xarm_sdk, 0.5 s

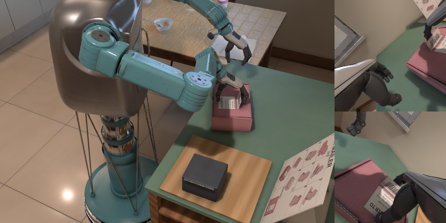R 481 -5 884, -1 0 -100, 100 -3 -1, 72, tips 15 0 124, 21 87 125, 4 87 125. L 511 207 927, 0 0 -100, -98 22 0, 46, tips 15 -17 124, 22 -77 125, 4 -77 125. Base. Camera 345 -1098 1780, -8 74 -66, 100 9 -2
right.set_servo_cartesian([481.1, -5.5, 884.4, -179.3, 0.0, 88.5])
right.set_gripper_position(639)
right.move_thumb(15.0, -0.5, 123.5)
right.move_index(21.0, 86.5, 125.2)
right.move_middle(4.3, 86.9, 124.8)
left.set_servo_cartesian([510.7, 207.1, 926.7, 179.9, 0.1, -102.8])
left.set_gripper_position(403)
left.move_thumb(15.2, -16.5, 124.5)
left.move_index(21.5, -77.3, 125.2)
left.move_middle(3.9, -76.8, 125.0)
base.move(0.0, 0.0, 0.0)

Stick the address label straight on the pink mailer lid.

right.set_servo_cartesian([469.0, -61.0, 928.9, -177.2, 0.1, 91.6])
right.set_gripper_position(552)
right.move_thumb(15.0, 7.5, 124.5)
right.move_index(21.2, 86.6, 125.3)
right.move_middle(4.4, 86.3, 125.0)
left.set_servo_cartesian([510.9, 207.2, 926.7, 179.9, 0.1, -102.8])
left.set_gripper_position(408)
left.move_thumb(15.3, -16.4, 124.5)
left.move_index(21.5, -77.1, 125.2)
left.move_middle(3.9, -76.9, 125.0)
base.move(-0.1, 0.0, 0.0)
